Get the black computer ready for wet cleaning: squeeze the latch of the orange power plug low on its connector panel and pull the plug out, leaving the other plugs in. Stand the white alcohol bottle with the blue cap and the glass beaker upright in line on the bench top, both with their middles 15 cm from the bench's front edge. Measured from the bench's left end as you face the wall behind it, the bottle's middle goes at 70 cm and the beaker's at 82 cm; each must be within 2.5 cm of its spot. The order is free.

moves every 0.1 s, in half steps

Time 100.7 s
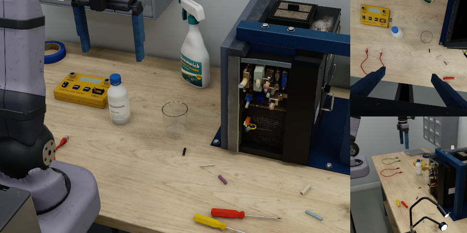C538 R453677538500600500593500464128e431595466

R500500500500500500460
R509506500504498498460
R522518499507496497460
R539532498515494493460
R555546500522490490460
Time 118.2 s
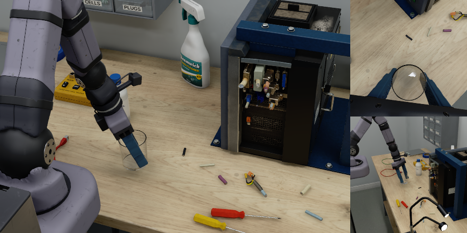C538 R463745527529595511535500406068e436607489

R489526470500506500500
R495530485
R499530494
R500518500
hold
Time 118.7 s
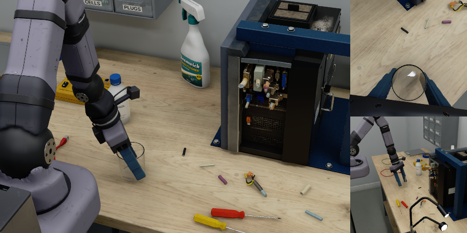C538 R462751523529595510532500405068e436611493

hold
R500502500500500500531
hold
hold
hold
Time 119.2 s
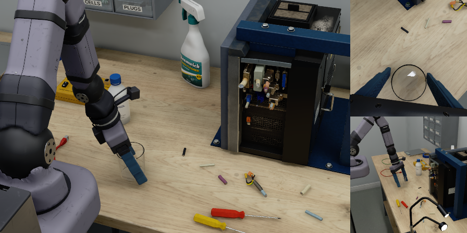C538 R462751523529595510532500405099e436611493

R500496500
R495482498
R489464496
R482438495
R476420500501498497493
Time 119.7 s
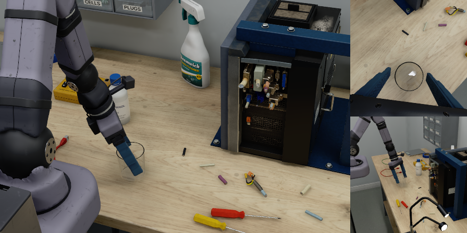C538 R459741522530595511533500405099e433605486

R468416521502498495500
R462422548500496496500
R460440577500496496500
R461456599502496495500
R460464608501496493500
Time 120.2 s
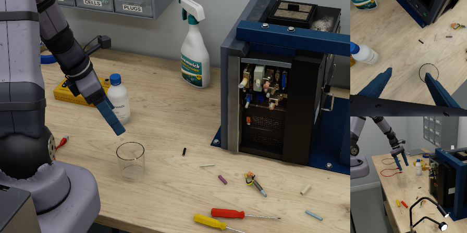C538 R449724541534593513536500407092e425600479

R460466608504496494500
R460464608504496494500
R463464604504496494500
R466468596504496494500
R470472584504496494500
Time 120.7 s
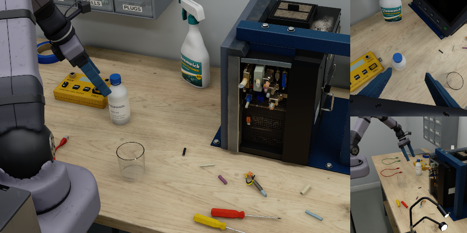C538 R438714568539591516539499408092e419608491

R478478563503496497500
R486486541
R494494520502498499500
R499498507
hold
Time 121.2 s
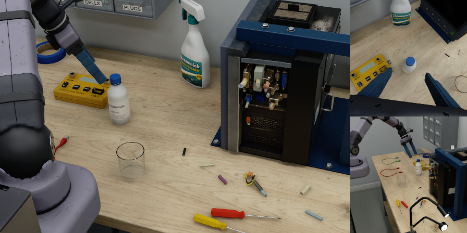C538 R435712576540590518541500409092e417613496

hold
R508514503
R516532506
R524552509
R529566511
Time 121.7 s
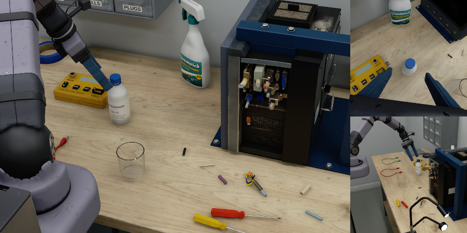C538 R439720577540590518541500409092e418616499

R534574513
R535576515
R534574513
R532566512
R524550509
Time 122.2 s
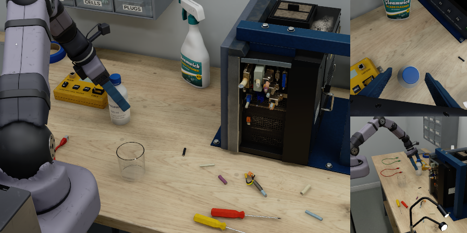C538 R448738580540590517541500409092e422627508

R516536506
R506518504
hold
R500500500
R500500500500500500460
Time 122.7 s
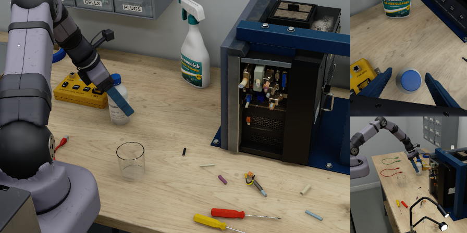C538 R450743581540590518541500409092e423631510

R500500500500500500460
R500500500500500500460
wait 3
R500500500500500500496
hold
hold
R501484497
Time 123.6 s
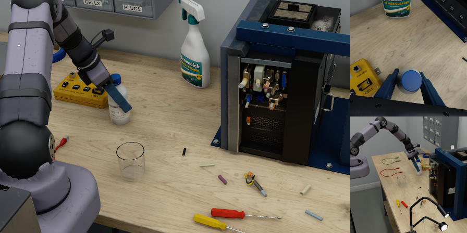C538 R450743581540590518541500409054e423631510

R499468492
R490462472
R483468446
R475480426
R471492410
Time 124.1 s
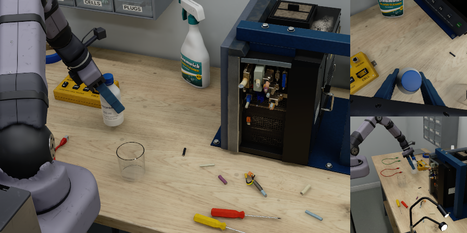C538 R446736571540590518541501409054e421619502

R468500405
R469500406
R470500408
R471502410
R475506419
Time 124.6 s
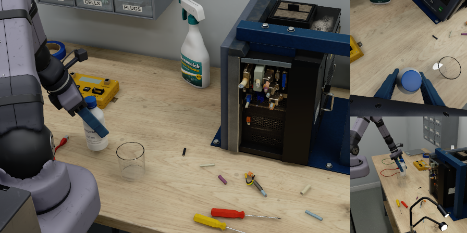C538 R438736543540590519541501409054e417608491

R480510435
R487518456
R493526475
R496530486
R498526496
